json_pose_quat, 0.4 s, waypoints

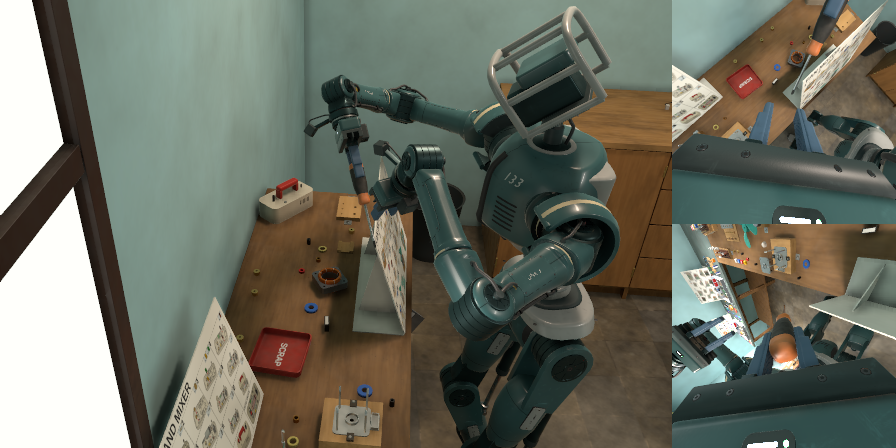R 417 -133 438, -17 70 -69, 1 -70 -71, 28. L 386 58 460, 21 -49 -84, -92 -40 0, 30. Base. Camera 625 1278 1275, -9 -82 -56, -99 10 2
{"right": {"position": [0.417, -0.133, 0.438], "rotation": [0.384, -0.919, -0.040, 0.078], "gripper": 0.028}, "left": {"position": [0.386, 0.058, 0.460], "rotation": [0.152, 0.802, -0.528, 0.234], "gripper": 0.030}, "base": [0.000, 0.000, 0.000]}

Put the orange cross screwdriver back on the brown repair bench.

{"right": {"position": [0.413, -0.125, 0.432], "rotation": [0.392, -0.915, -0.049, 0.084], "gripper": 0.000}, "left": {"position": [0.381, -0.015, 0.445], "rotation": [0.204, 0.744, -0.579, 0.263]}}
